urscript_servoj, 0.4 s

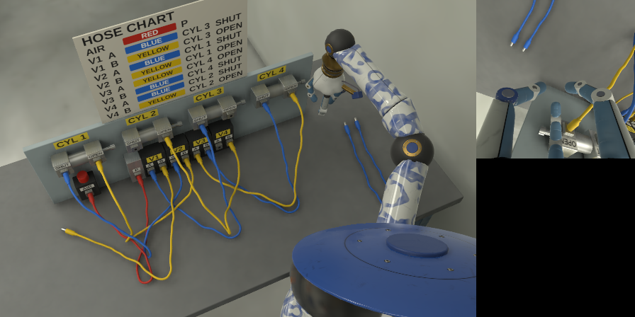R joints -128 -63 -94 59 -65 94 -78, 617 -197 189, 10 1 -100, 6 100 2, 35, tips 0 -26 146, 22 13 147, -22 13 147. Torso joints 508. Base. Camera -216 440 1387, 52 -23 -82, -42 -91 -1
servoj([-2.2385, -1.1006, -1.6484, 1.0330, -1.1296, 1.6461, -1.3647])
rq_move(191)
set_thumb([0.000, -0.026, 0.146])
set_index([0.022, 0.013, 0.147])
set_middle([-0.022, 0.013, 0.147])
set_torso([0.508])
set_base([0.000, 0.000, 0.0000])

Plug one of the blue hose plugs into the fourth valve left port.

servoj([-2.2343, -1.2389, -1.7574, 0.9016, -1.1955, 1.6060, -1.4270])
set_index([0.022, 0.014, 0.146])
set_base([0.000, 0.000, 0.0002])
